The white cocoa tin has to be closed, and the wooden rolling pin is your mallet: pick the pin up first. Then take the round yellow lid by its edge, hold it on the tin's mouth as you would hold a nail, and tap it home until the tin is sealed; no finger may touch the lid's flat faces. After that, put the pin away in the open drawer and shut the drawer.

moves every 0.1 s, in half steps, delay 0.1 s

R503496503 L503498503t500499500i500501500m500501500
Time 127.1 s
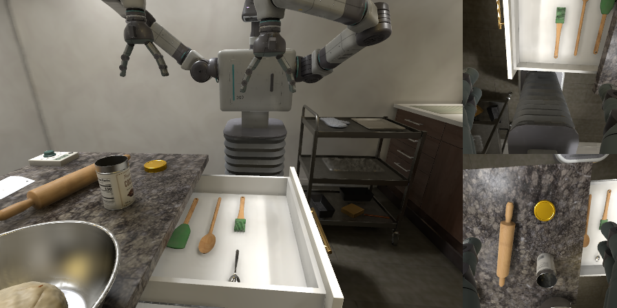C520 R427503460500600500600500490126t500425646i512574647m488574647e400450551 L529516434500600500400500510126t500575645i512426647m488426647e616470466

R497504497t500506500i500494500m500494500 L497498505502496501500t500494500i500506500m500506500
R489516489498502501500t500512500i500489500m500489500 L489498507506490507500t500488500i500512500m500512500
R472534474496506501500t500511500i500489500m500489500 L478500510512482513500t500489500i500511500m500511500
R458552460494508502500t500509499i500490499m500490499 L464502514519472518500t500490500i500511500m500511500
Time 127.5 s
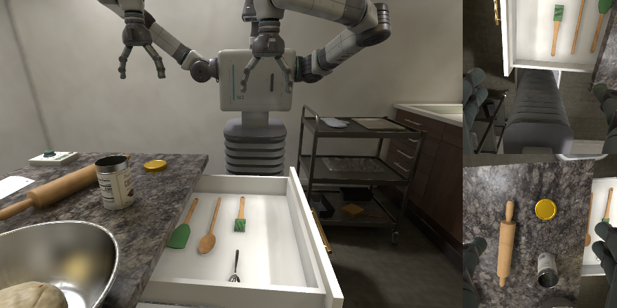C520 R424507457500600499599500489110t500436646i512563647m488563647e400451549 L526516436495600504400495503110t500564646i512437647m488437647e616472465

R447566450492510502500t500507500i500489500m500489500 L455504518524464520500t500493500i500511500m500511500
R441574443490510503500t500506500i500489500m500489500 L449506520527460524500t500495500i500511500m500511500
R439576442490510503500t500506500i500495500m500495500 L448506522528458526500t500495500i500511500m500511500
R441574443490510503500t500506500i500496500m500496500 L450504524528458526500t500494500i500504500m500504500
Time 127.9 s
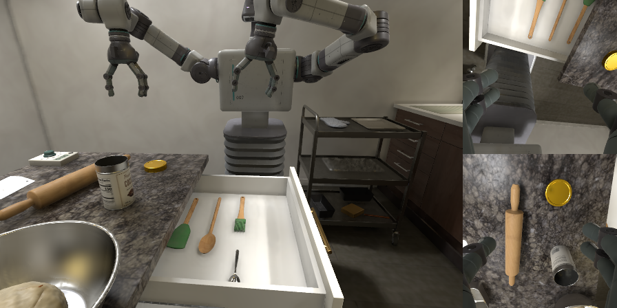C520 R412522445499600494598500482091t500444646i512552647m488552647e398455542 L515517439477595519405482473089t500557646i512450647m488450647e615478463

R442574445490510503500t500507500i500496500m500496500 L450504524528460526500t500492500i500504500m500504500
R441574443491510505500t500500501i500496500m500496500 L450504524528460526500t500491500i500503500m500503500
R441576441491510505500t500510501i500488500m500488500 L449506524528458526500t500499500i500504500m500504500
R441578441488512503500t500502500i500499500m500499500 L449506524530458525500t500490500i500512499m500512499e514532496
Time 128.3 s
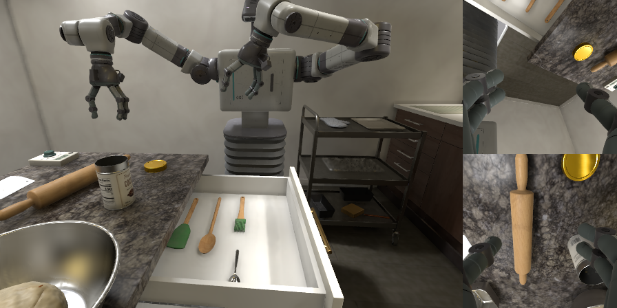C520 R399539432496599489597501475080t500449647i512546647m488546647e397460532 L503518444454585526422475443077t500548646i512454647m488454647e617485461

R441576443488512503500t500506499i500496500m500496500 L449506524530460525500t500499500i500501500m500501500
R442574445490510503500t500498499i500505500m500505500 L449506526528460526500t500494500i500504500m500504500
R449566450490508503500 L449506526528458526500t500502499i500495500m500495500
R460552461492506502500 L449506526528458526500
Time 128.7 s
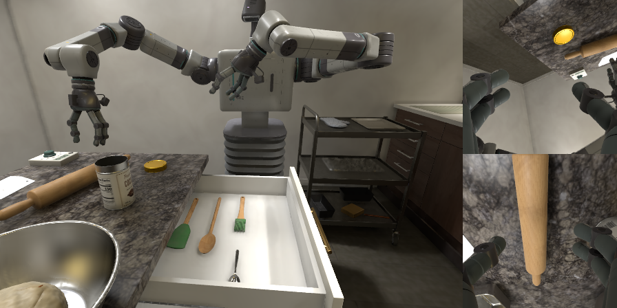C520 R386555420494598483595500467078t500452646i512547647m488547647e397468521 L491520448432569525447477418068t500544646i512459647m488459647e621492461

R477530475494504502500 L449506526528458526500
R491512490 L450508528528458526500
R499500498498502501500 L449506526526458526500
L447506527526458526500
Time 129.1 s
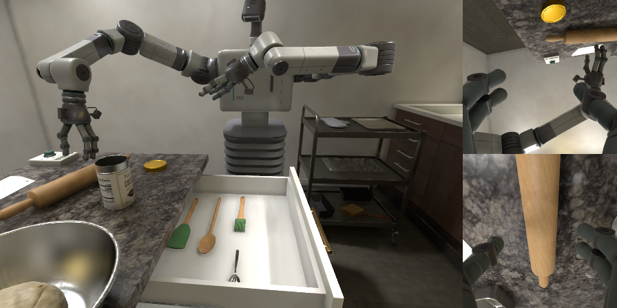C520 R383559417493598481594500465080t500451646i512548647m488548647e397471517 L479521453415552513477488403074t500546645i512455646m488455646e622496461

L445506527528458526500
L443506528528458526500
L442504530528460526500
L444502532528462526500e409348525
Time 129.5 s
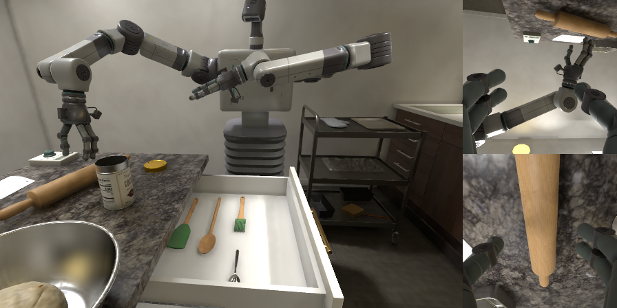C520 R383560417493598481594500465080t500451646i512548647m488548647e397471517 L467523458406535496507506400074t500546645i512455646m488455646e614483461

L448502529528460526500e387364535
L449504520527456524500e381408534
L449508510527456524500e386458523
L450508499528458526500e394490514
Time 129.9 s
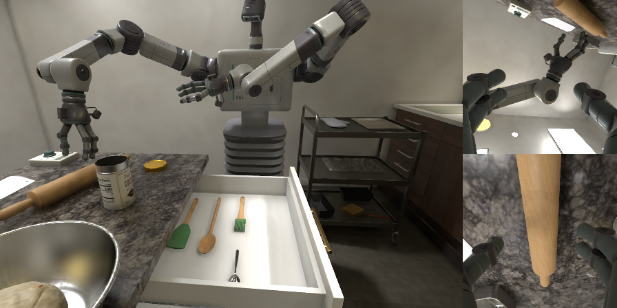C520 R383560417493598481594500465080t500451646i512548647m488548647e397470517 L457524462405523477529525408074t500546645i512455646m488455646e596463466

L455506494525462524500e410512506
L462502492520468520500e432524500
L476500494514478513500
L487498497506488507500
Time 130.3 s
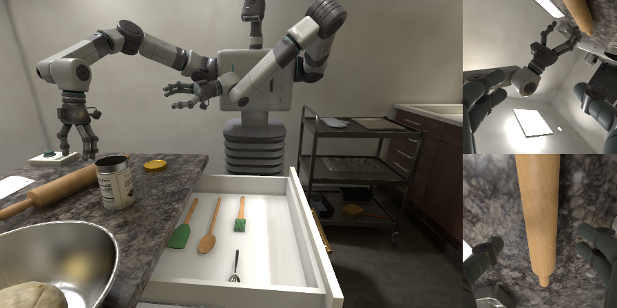C520 R383560417493598481594500465080t500451646i512548647m488548647e397470517 L448525459411515457545545423074t500546645i512455646m488455646e579463468

hold
L503496503501498502500
L503496503
hold
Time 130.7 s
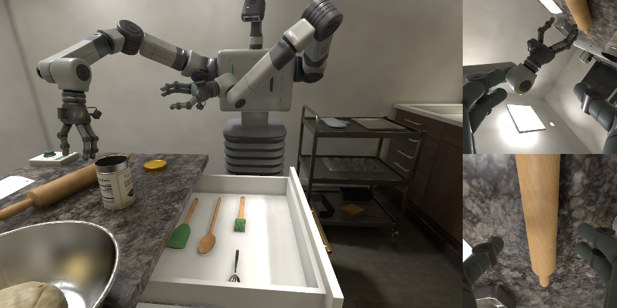C520 R383560417493598481594500465080t500451646i512548647m488548647e397470517 L447526459412513454547547425074t500546645i512455646m488455646e576465468

R502496501
hold
hold
R505492503 L505496505
R505492505 L505494505
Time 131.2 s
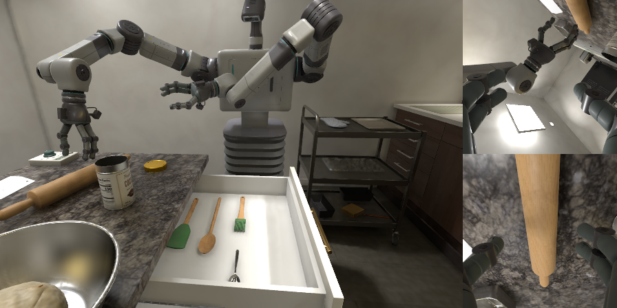C520 R383559417493598481594500465080t500451646i512548647m488548647e397470517 L447525459412513454547547425074t500546645i512455646m488455646e576465468

hold
hold
hold
R502516499t500504500i500497500m500497500
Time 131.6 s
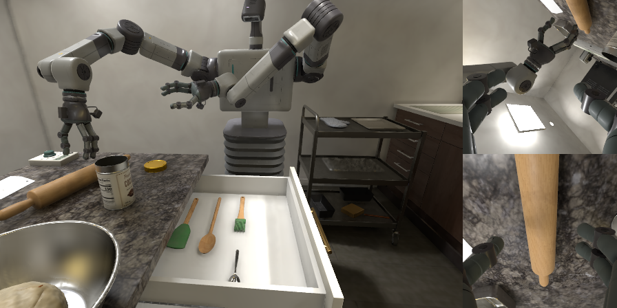C520 R383559417493598481594500465080t500451646i512548647m488548647e397470517 L447525459412513454547547425074t500546645i512455646m488455646e576465468

R504538499t500505500i500496500m500496500e498524484
R504564499i500496500m500496500e497534480
R501576498i500498500m500498500
R502566499t500511499i500491499m500491499
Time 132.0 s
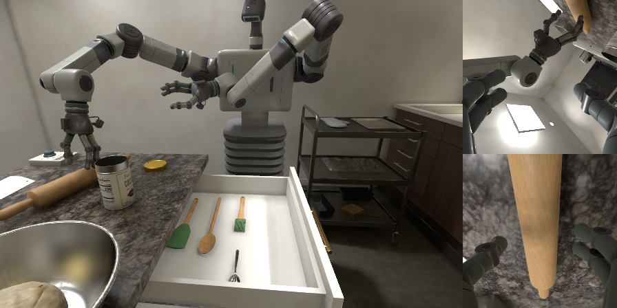C520 R383571416493598481594500465072t500456646i512545647m488545647e397475514 L447525459412513454547547425074t500546645i512455646m488455646e576465468

R504548501t500501500i500496500m500496500
R502522501t500505500i500492500m500492500
R503508503t500507500i500489500m500489500
Rt500512500i500488500m500488500
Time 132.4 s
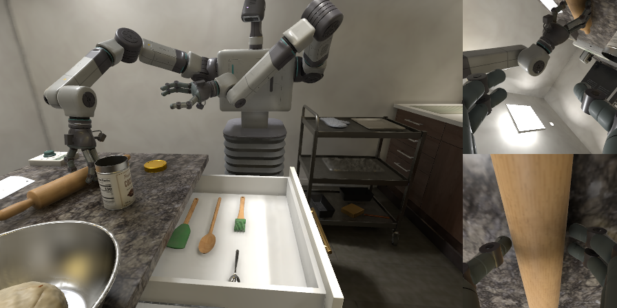C520 R383579416493598481594500465059t500461646i512538647m488538647e397478511 L447525459412513454547547425074t500546645i512455646m488455646e576465468

Rt500512500i500488500m500488500
Rt500508498i500495499m500495499
R501498502t500518495i500487497m500487497
Rt500529490i500479494m500479494
Rt500529490m500478493
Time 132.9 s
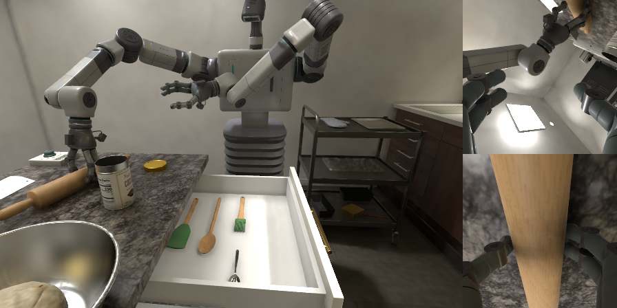C520 R383579416493598481594500465050t500465646i512532647m488532647e397478511 L447525459412513454547547425074t500546645i512455646m488455646e576465468

Rt500530490i500476493m500476493
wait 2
R503480503498498501500
R505460505494496502500
R510432508485490504500
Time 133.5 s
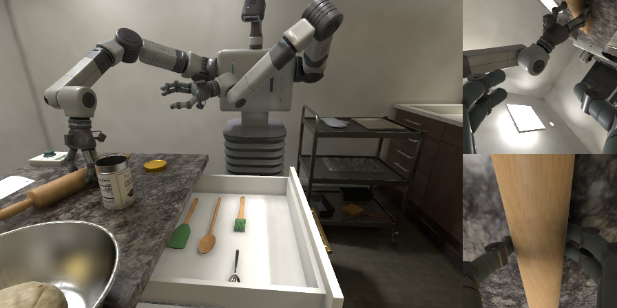C520 R383578416493598480594500466049t500466645i512532647m488532647e396477513 L447525459412514454547547425074t500546645i512455646m488455646e576465468

R519408518475484507500
R524396529465476507500e464482603
R530398533461472509500e456508622
R529418530463472508500e456542613
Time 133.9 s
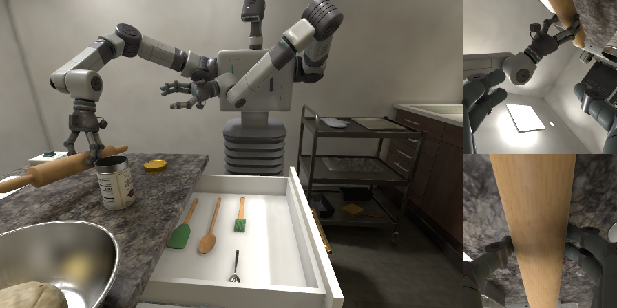C520 R387560419493592461598499479049t500466645i512532647m488532647e389473534 L447525459412513454546547425074t500546645i512455646m488455646e576465468

R527432522469476506500e461572593
R524442520472480505500e468590581
R528448517474482505500e483556567
R528460519479484506500e499502548
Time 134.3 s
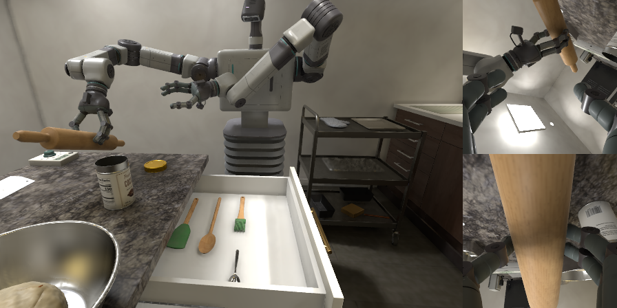C520 R391548423497580441600500495049t500466645i512532647m488532647e383488552 L447525459412514454547547425074t500546645i512455646m488455646e576465468

R525464522481486505500e507470542
R523466525480488503500
R526470526480488503500
R536472534474482505500
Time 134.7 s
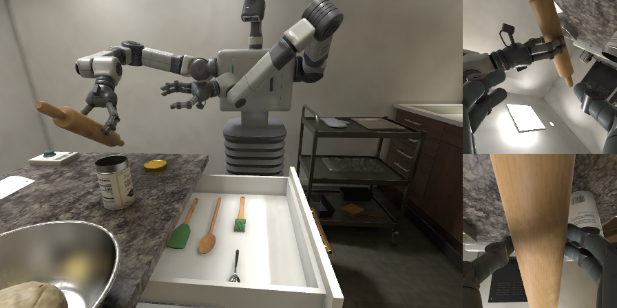C520 R397542427501571430600503505049t500466645i512532647m488532647e385481561 L447525459412513454547547425074t500546645i512455646m488455646e576465468

R550476547469476506500
R553478550467476507500
R546480541472482505500 L505496503
R538486533476484504500e503534549
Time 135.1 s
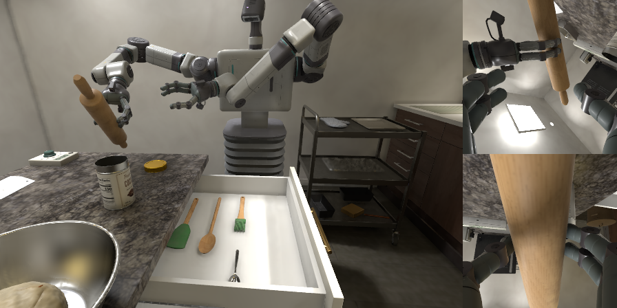C520 R406538435510555417598510519049t500466645i512532647m488532647e387480575 L447525459412513454547547425074t500546645i512455646m488455646e576465468

R536488532479484506500
R536488532479484506500
R539486531479484506500
R537484529478486504500
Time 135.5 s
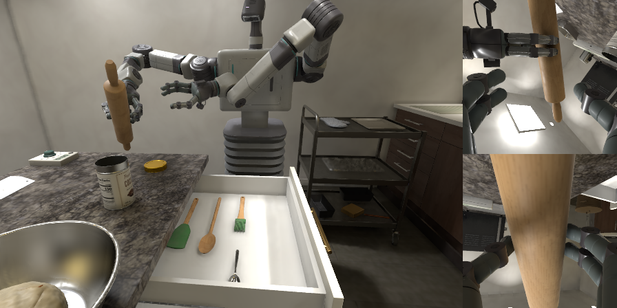C520 R412536442518543412595516527049t500466645i512532647m488532647e388492586 L447525459412513454547547425074t500546645i512455646m488455646e576465468

R537484529480486503500e513580546
R537484529481486505500e517580541
R537486531479484506500e525590539
R538484533476484504500e532600541
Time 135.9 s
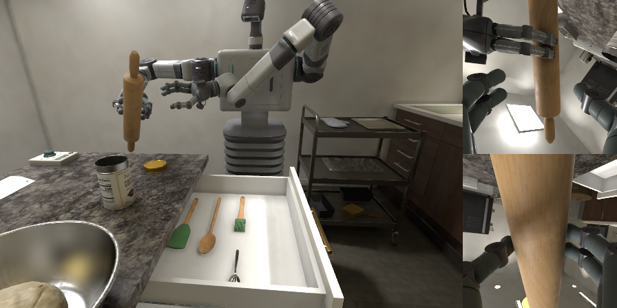C520 R419534447526532409591523534049t500466645i512532647m488532647e392508595 L447525459412513454547547425074t500546645i512455646m488455646e576465468

R532486525480486503500
R520488513
hold
hold
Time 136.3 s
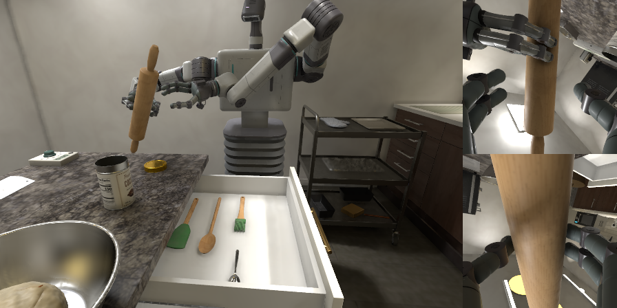C520 R425533451532522408588529538049t500466645i512532647m488532647e395518599 L447525459412513454547547425074t500546645i512455646m488455646e576465468

hold
R503494503498500501500
hold
hold
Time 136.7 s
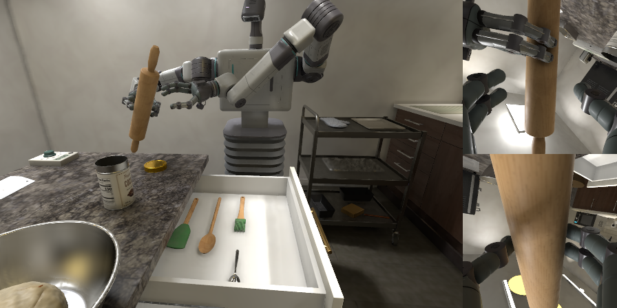C520 R425533451532522408588529538049t500466645i512532647m488532647e395519599 L447525459412513454547547425074t500546645i512455646m488455646e576465468

L486500493
L466504482e471518500
L443506472e455526502
L430508465t500497500i500503500m500503500e453542496
